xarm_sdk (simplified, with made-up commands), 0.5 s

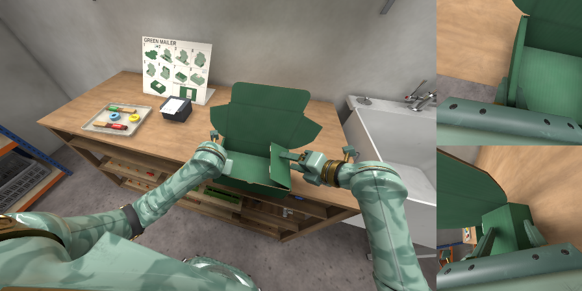R 504 -126 884, 52 60 -61, 3 -72 -69, 62. L 454 110 823, 49 4 -87, 2 -100 -4, 10. Base. Head 17 50. Camera 170 22 1296, 62 19 -77, 29 -96 0
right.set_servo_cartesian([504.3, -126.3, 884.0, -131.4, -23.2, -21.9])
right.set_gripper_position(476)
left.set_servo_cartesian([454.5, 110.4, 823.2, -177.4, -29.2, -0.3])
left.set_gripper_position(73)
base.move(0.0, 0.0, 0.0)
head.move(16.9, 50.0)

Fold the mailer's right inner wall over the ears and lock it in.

right.set_servo_cartesian([503.4, -119.9, 849.3, -174.7, -31.9, -1.2])
right.set_gripper_position(360)
left.set_servo_cartesian([454.6, 110.3, 822.2, -175.3, -29.2, -2.0])
left.set_gripper_position(0)
